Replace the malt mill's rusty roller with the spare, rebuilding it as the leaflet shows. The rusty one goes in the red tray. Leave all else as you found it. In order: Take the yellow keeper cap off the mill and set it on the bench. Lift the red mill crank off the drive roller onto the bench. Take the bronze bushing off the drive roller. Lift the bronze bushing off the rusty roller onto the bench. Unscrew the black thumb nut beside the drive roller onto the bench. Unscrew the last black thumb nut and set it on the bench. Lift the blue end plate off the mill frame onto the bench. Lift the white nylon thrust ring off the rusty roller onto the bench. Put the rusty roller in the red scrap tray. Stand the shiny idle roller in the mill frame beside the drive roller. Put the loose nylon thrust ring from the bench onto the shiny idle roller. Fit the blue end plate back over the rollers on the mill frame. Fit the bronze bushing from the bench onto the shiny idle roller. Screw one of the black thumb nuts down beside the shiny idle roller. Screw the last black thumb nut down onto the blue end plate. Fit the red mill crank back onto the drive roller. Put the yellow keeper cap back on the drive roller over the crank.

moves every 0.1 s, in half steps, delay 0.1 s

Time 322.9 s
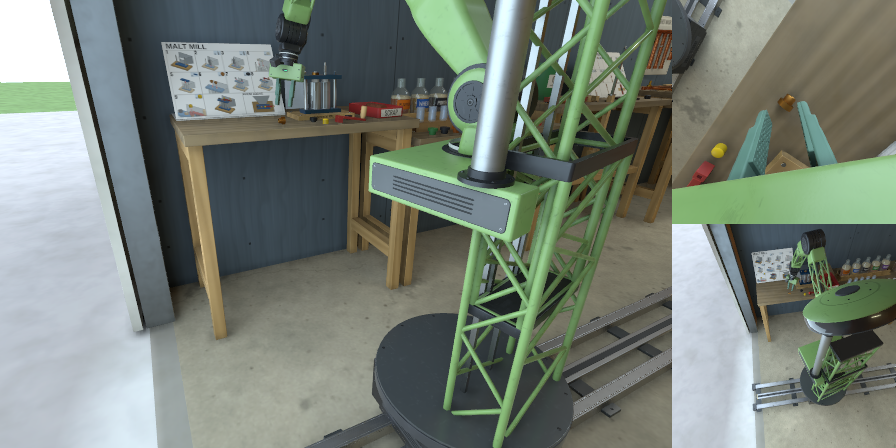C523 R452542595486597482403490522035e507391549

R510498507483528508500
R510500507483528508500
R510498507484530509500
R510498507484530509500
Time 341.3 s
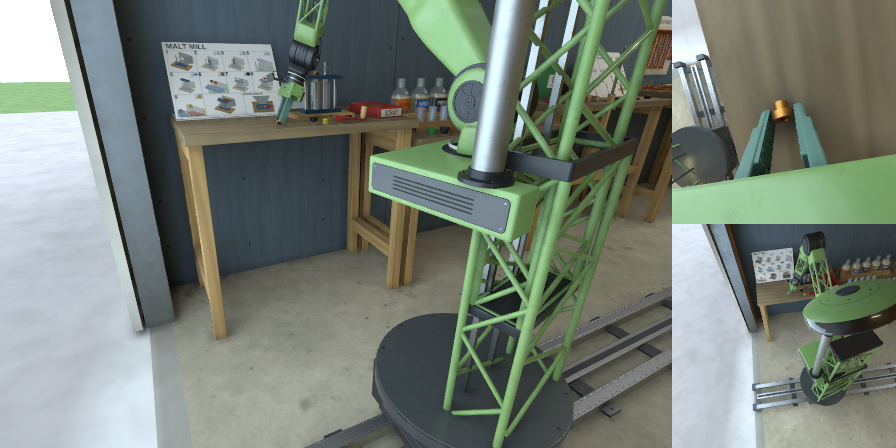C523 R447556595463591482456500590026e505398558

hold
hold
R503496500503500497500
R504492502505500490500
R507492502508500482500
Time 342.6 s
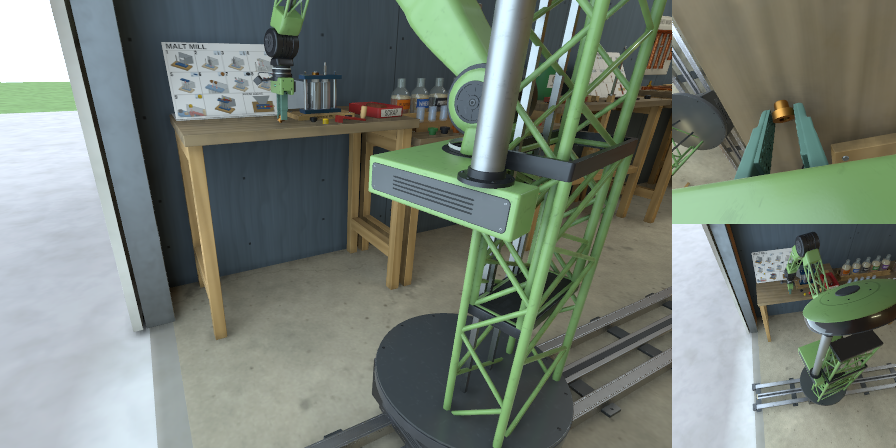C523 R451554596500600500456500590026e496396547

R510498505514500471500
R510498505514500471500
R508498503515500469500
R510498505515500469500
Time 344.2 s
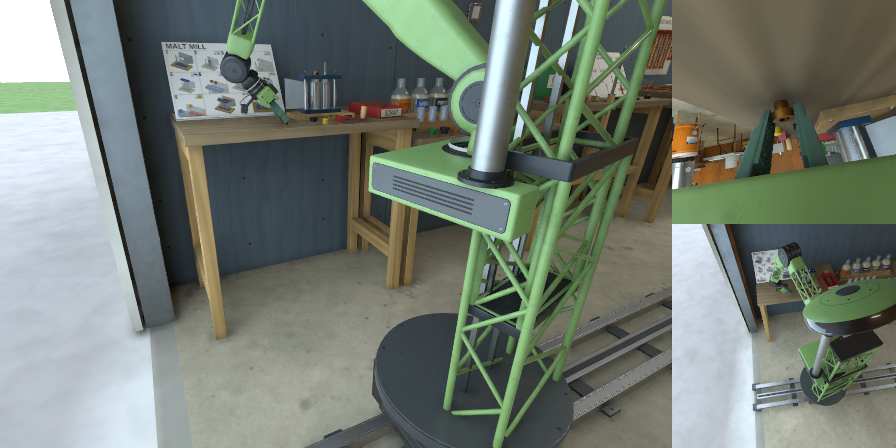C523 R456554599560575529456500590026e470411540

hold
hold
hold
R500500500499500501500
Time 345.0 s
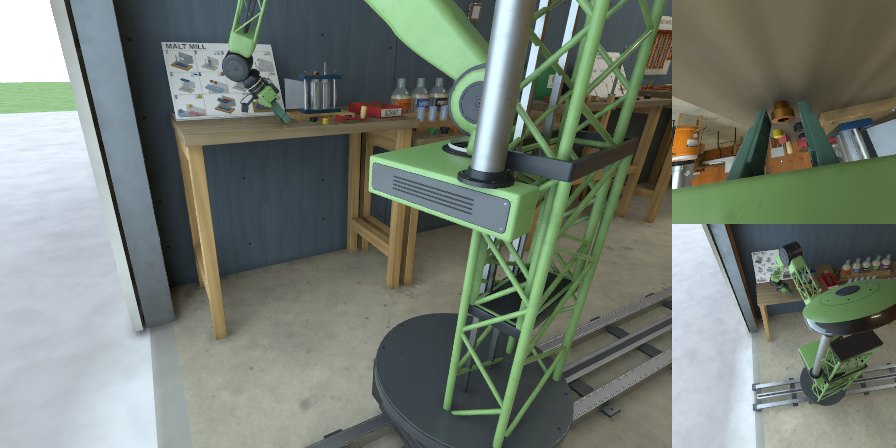C523 R456554599557578527456500590037e472410541

R497500497486500529500
R496502498486500529500
R494500497486500529500
R494502497486500529500
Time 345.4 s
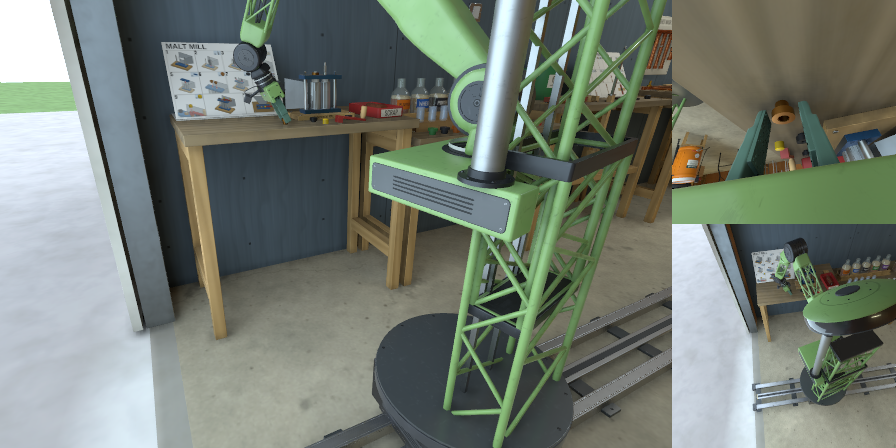C523 R455555598539590519456500590037e481403542

R496500498485500531500
R496500498485500531500
R496502498485500528500
R494500497486500526500
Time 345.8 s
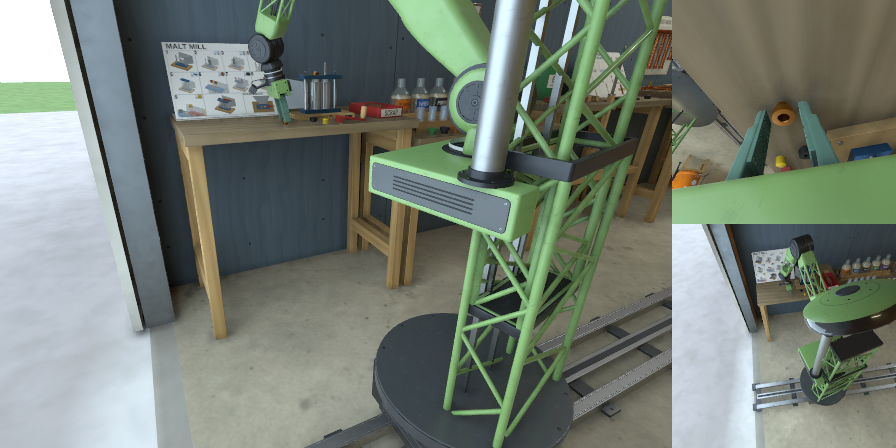C523 R454555598518598509456500590037e490398545

R496500498491500522500
R497500500494500517500
R497500500495500510500
R500500500
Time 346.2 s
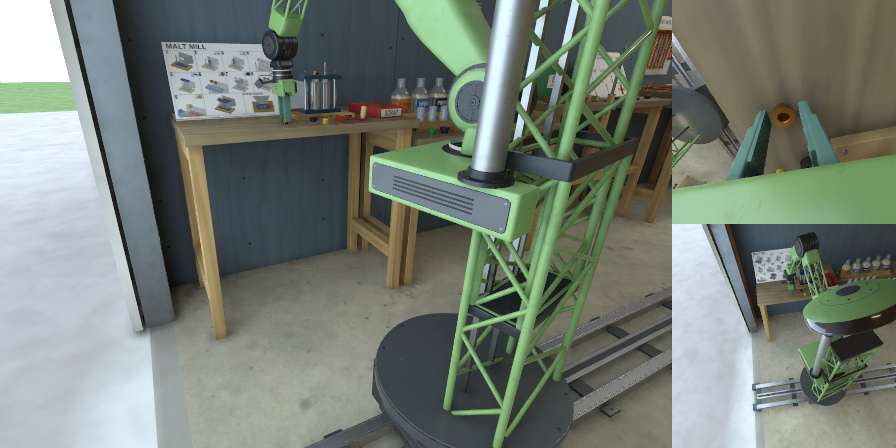C523 R453555598501600501456499590037e496396548

hold
hold
hold
R500500500500500500463
hold
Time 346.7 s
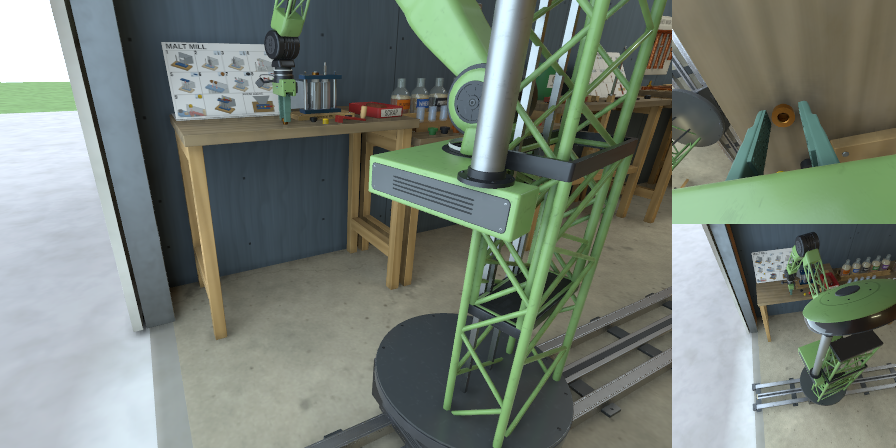C523 R453555598500600500456500590037e497396548

hold
hold
hold
hold
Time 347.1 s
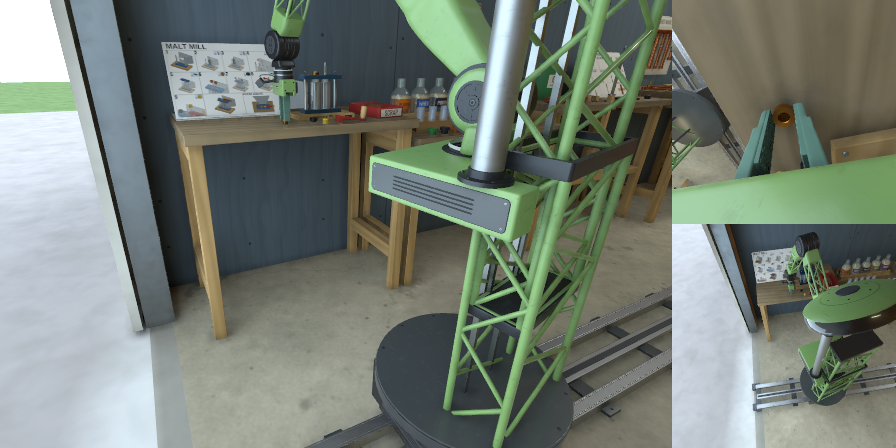C523 R453555598500600501456500590026e497396548

R500492500
R500470500
R500446500
R500422500
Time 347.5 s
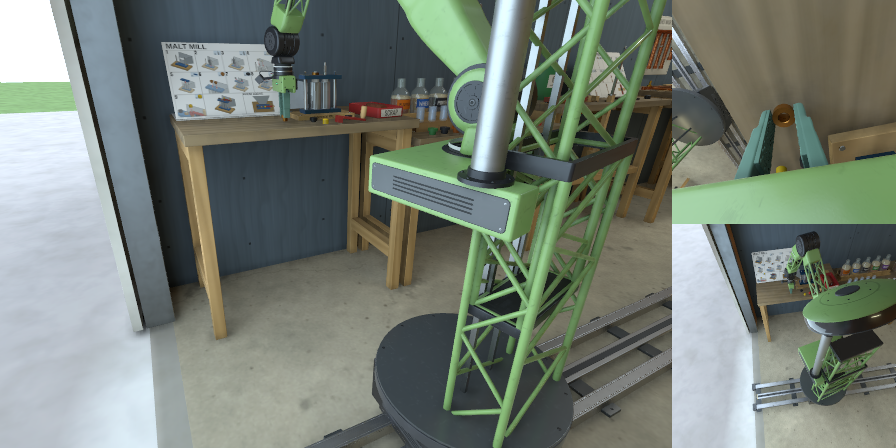C523 R453551598500600500456500590026e498394547

R500408500
R503400500
R504400504
R508402512
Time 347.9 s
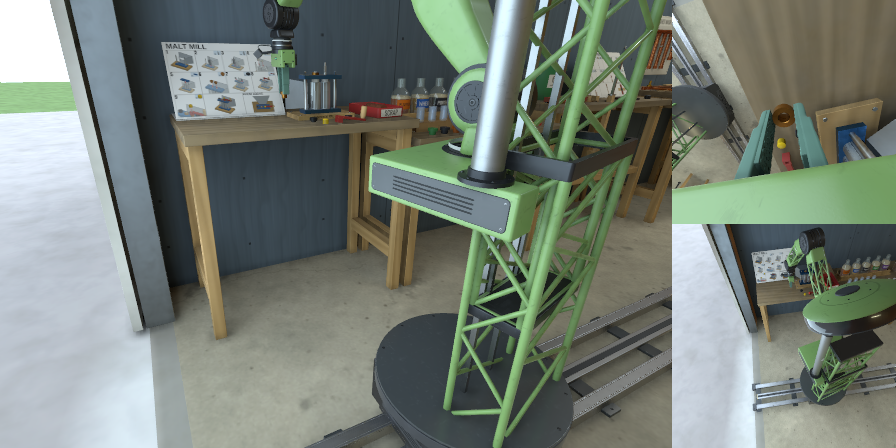C523 R454530598500600501456499590026e506384539

R513406520
R520410531
R527416541
R535426552
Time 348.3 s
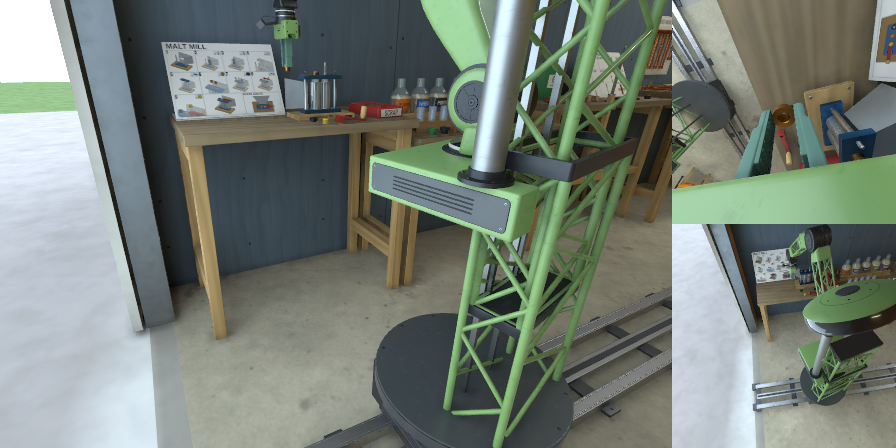C523 R457509603500600501456499590026e515376532

R543438561
R548450570
R551462576
R553476581
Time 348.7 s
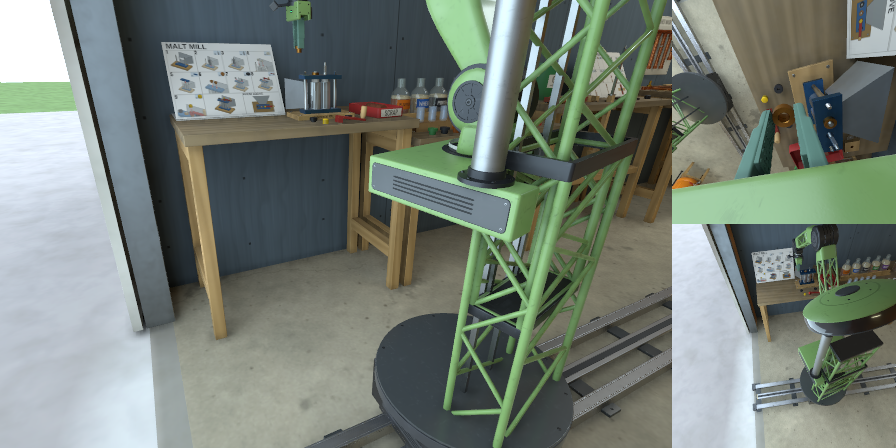C523 R467496617500600500456500590026e523374534

R555486583
R556494582
R555502580
R553506579
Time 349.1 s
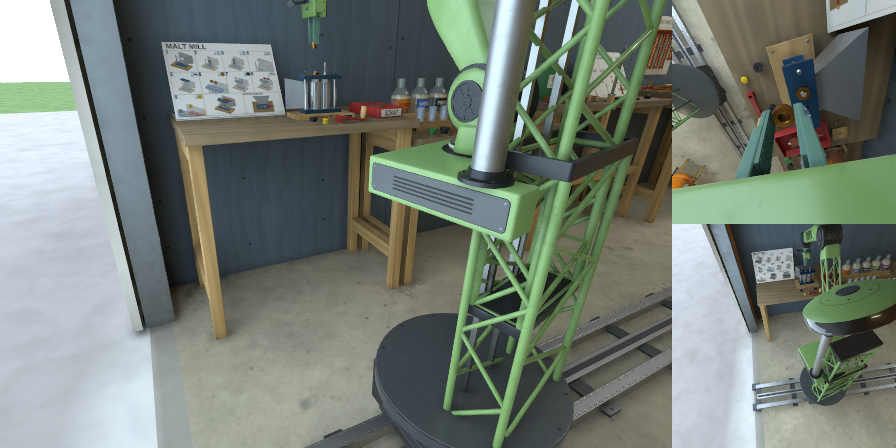C523 R479493635500600500456500590026e529377543

R544512565
R525522539
R509526516
R503520506
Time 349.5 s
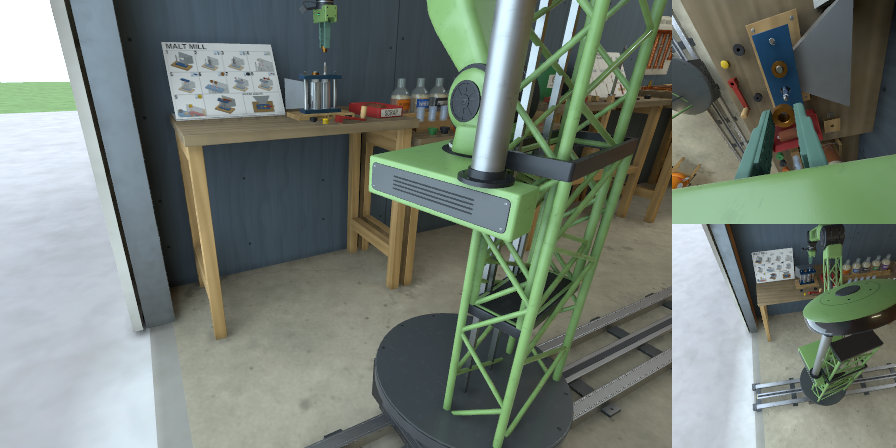C523 R487497647500600500456500590026e532382553

R501510501
hold
hold
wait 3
R501508501
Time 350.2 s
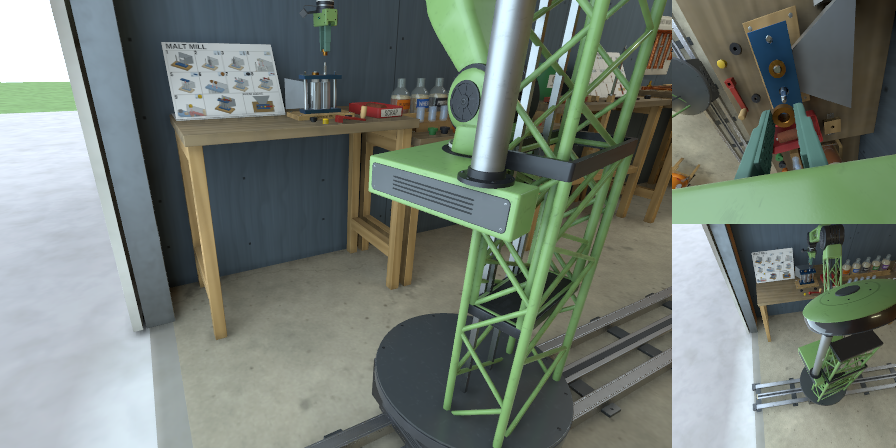C523 R488499648500600500456500590026e532383554

R501518501
R500522500
R500520500
R500520500
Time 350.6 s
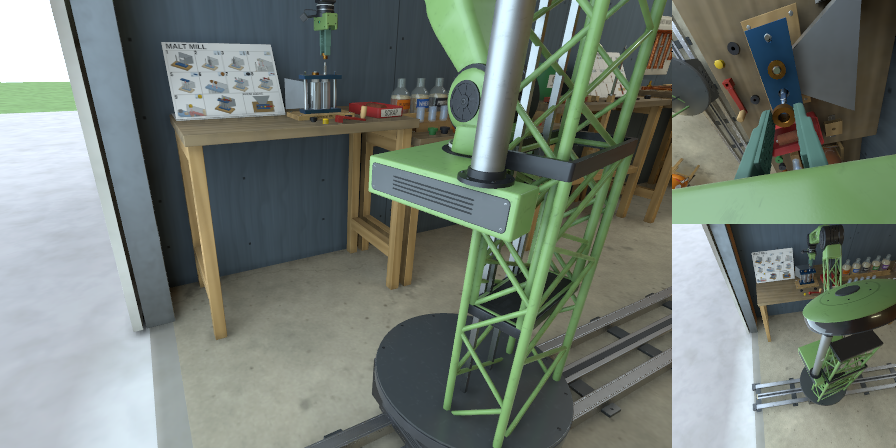C523 R488502648500600500456500590026e531384555

R500522500
R500530500
R500538500
R500540500
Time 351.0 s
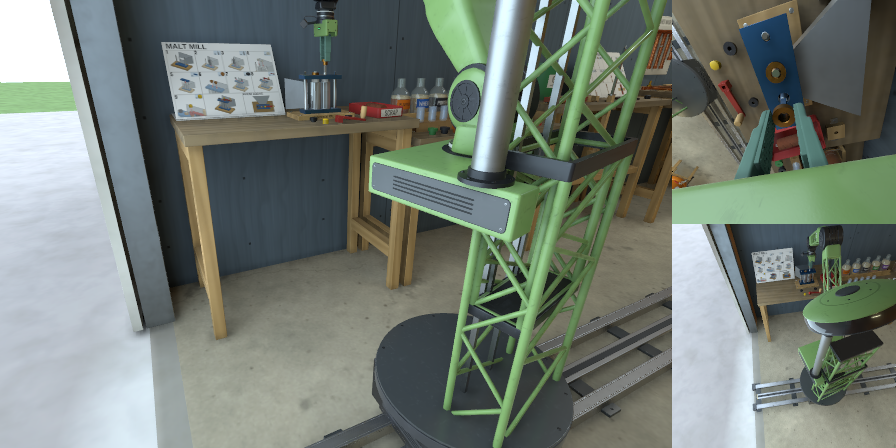C523 R488509648500600501456500590026e531386557

R500536500
R500530500
R500524500
R501512499
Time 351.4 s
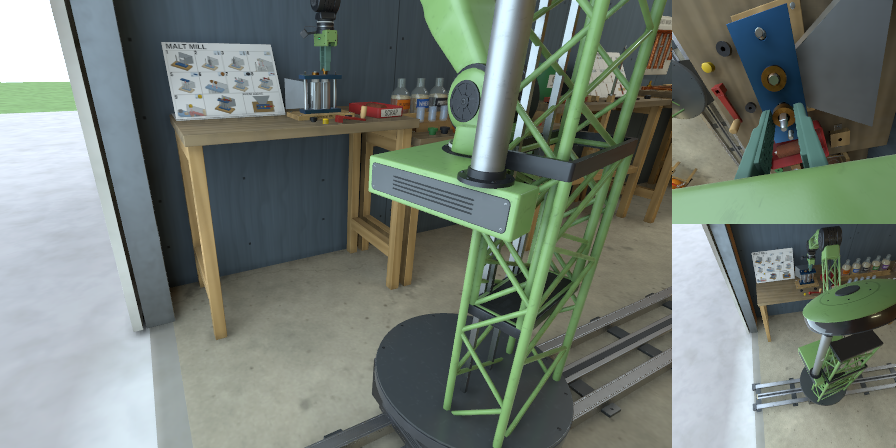C523 R488516648500600500456500590026e529388560

hold
hold
R500514500
R500524500
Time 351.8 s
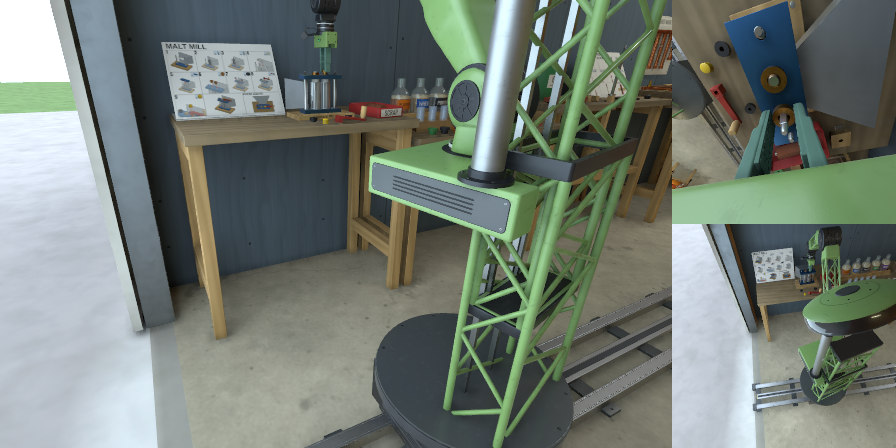C523 R488517648500600501456499590025e529389560

R500520500
R501510499
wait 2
R501506499
R501502499499500499510
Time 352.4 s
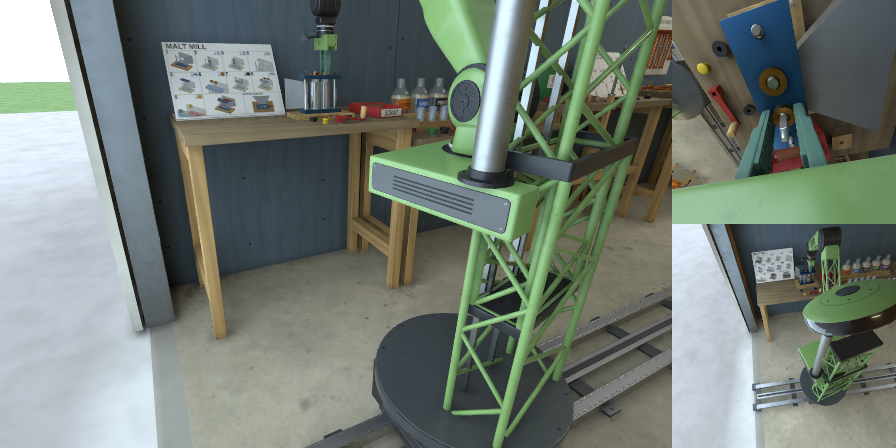C523 R488519648500600501456499590025e528390561

hold
hold
hold
R501498501
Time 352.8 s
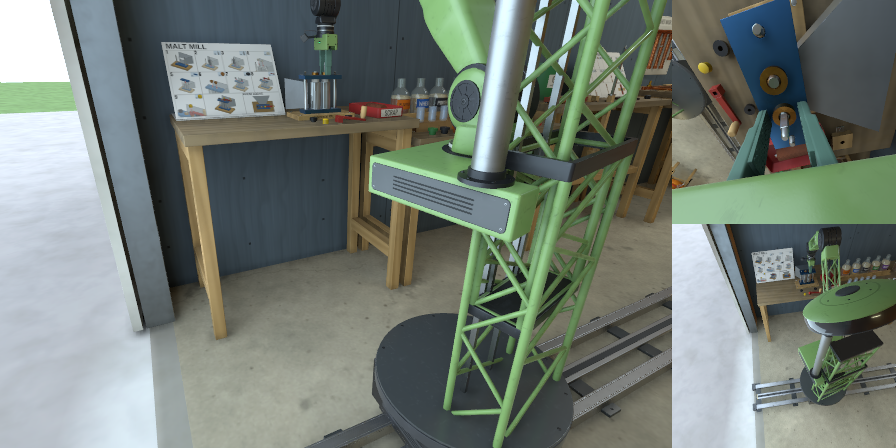C523 R488519648500600500456500590035e528390561

R500480500
R500456500
R499432499
R497426494500500500504
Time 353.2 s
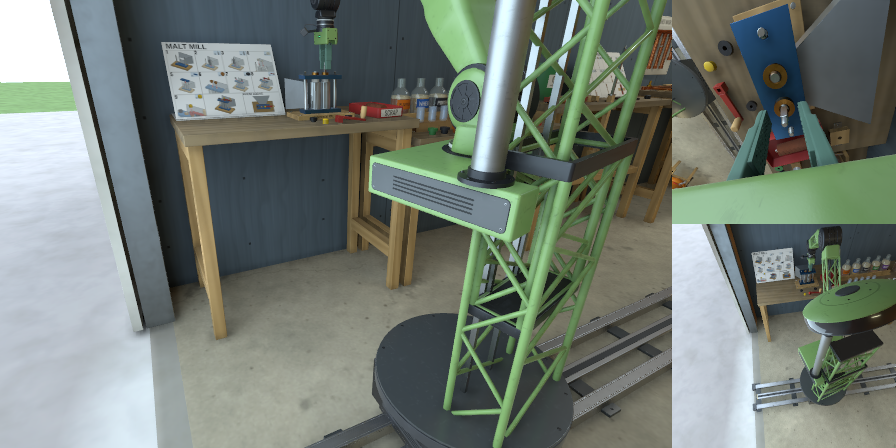C523 R488512648500600500456500590036e529388559

R490440466
R481466436
R475496417
R474522413
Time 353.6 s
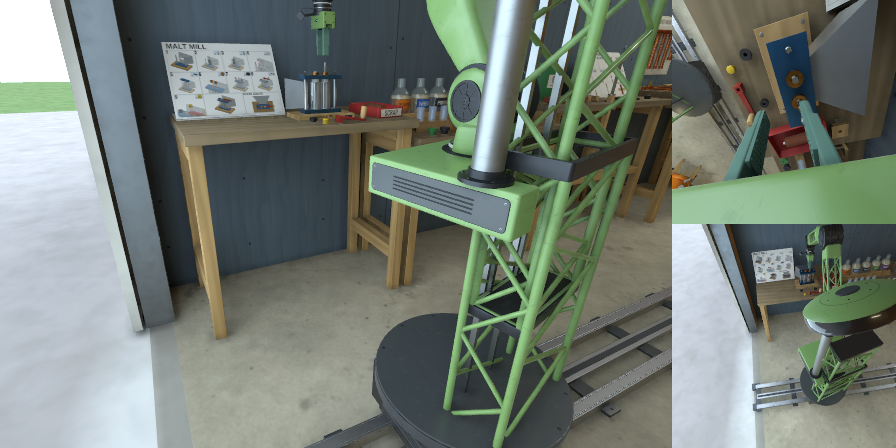C523 R485501638500600501456500590040e531381550

R476544418
R479560427
R482574443
R486584456
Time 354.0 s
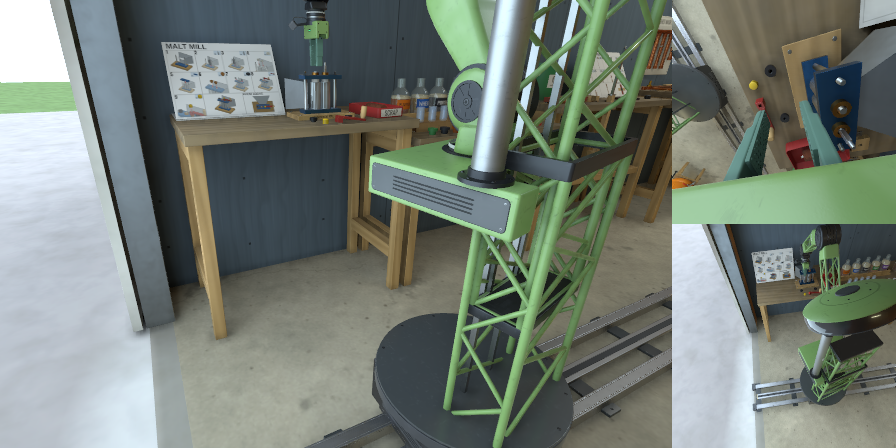C523 R480512621500600501456500590040e527377542

R490592468
R492594477
R495594486
R499590493
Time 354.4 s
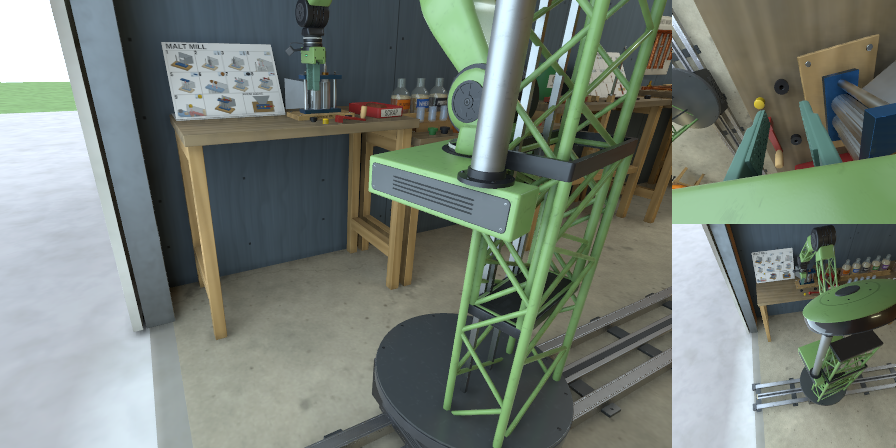C523 R478533614500600500456500590040e520383547

R500568497
R501546499
R501524499
R499512501
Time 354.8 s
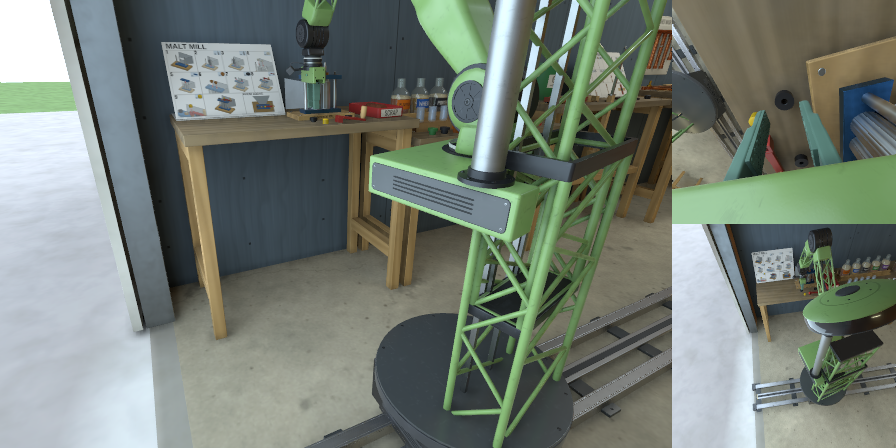C523 R478546613500600500456500590040e515390554

R500504500
hold
hold
hold
hold
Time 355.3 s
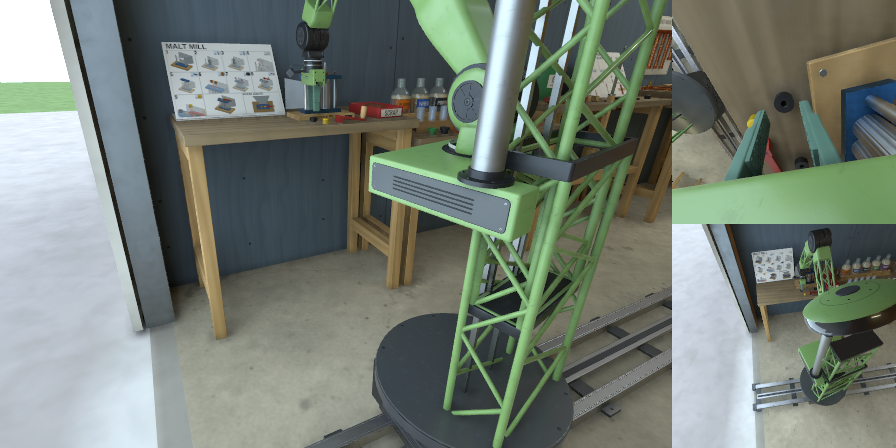C523 R478547613500600500456500590040e515391555

R500520500
R499542501
R499546501
R500532500
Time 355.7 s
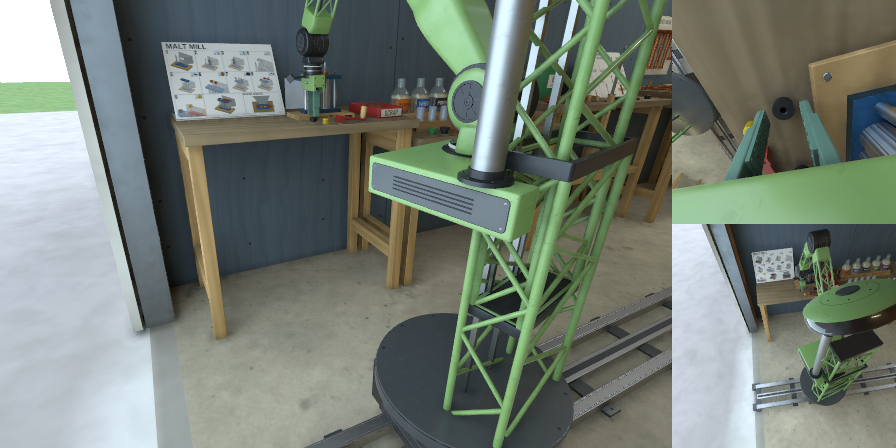C523 R477554613500600500456500590040e513394558

R501514499
R500506500
hold
R500500500500500500460
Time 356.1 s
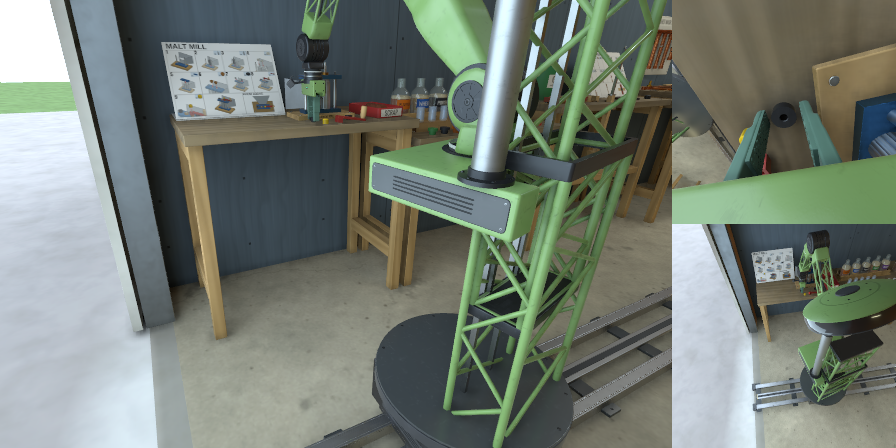C523 R477556613500600500456500590040e512396560

hold
hold
hold
hold
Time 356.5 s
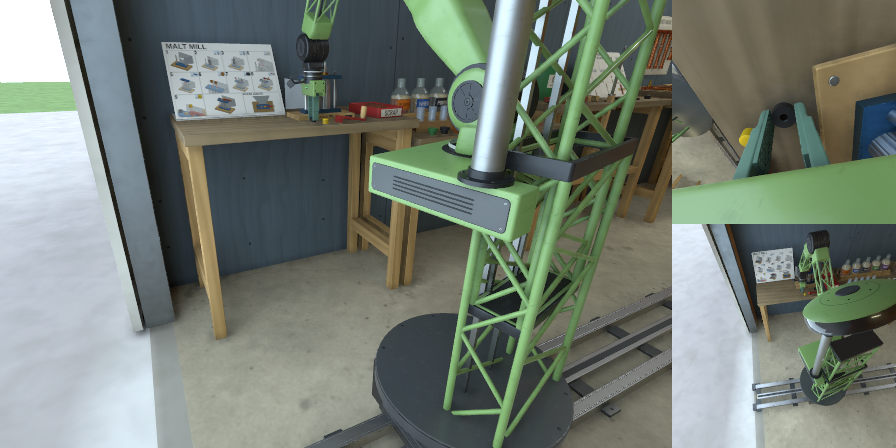C523 R477556613500600500456500590027e512396560

hold
R500496500
R500478500
R500452500500498500500
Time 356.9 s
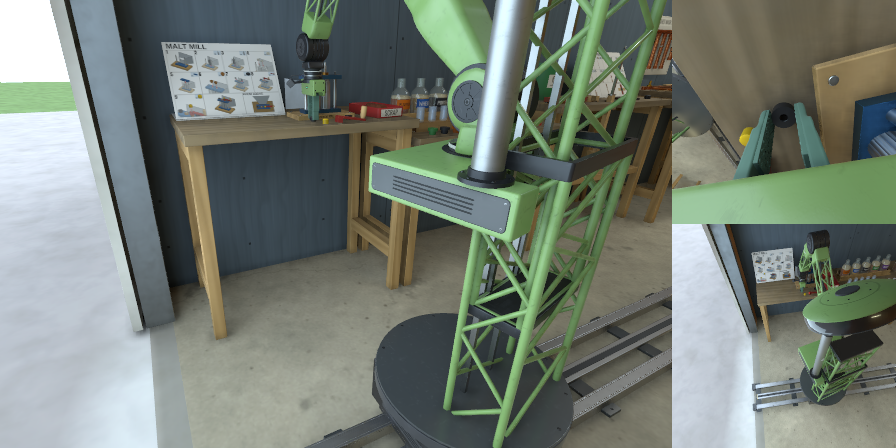C523 R477555613500600500456500590027e512396560

R500426500500486500500
R500408503500474500500
R498402507500468500500
R495404513499466501500
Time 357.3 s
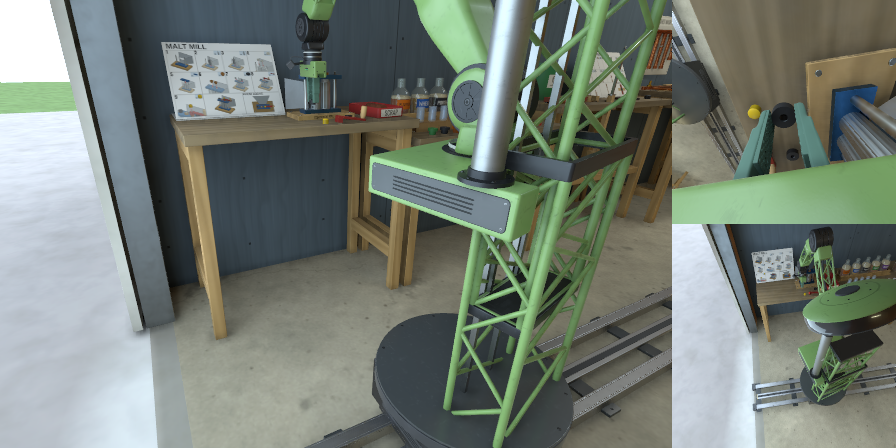C523 R477538614500600501444500583027e517387552

R492410518499464499500
R492416524499464499500
R489424532500464500500
R487432542501466501500
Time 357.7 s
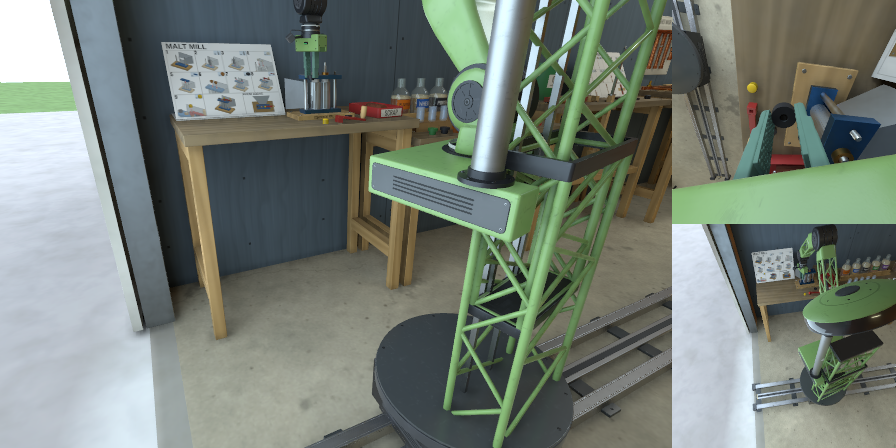C523 R476518618500600500424500564027e522380545

R481446550500466500500
R479460560500464500500
R477482570500466500500
R477500570500470500500
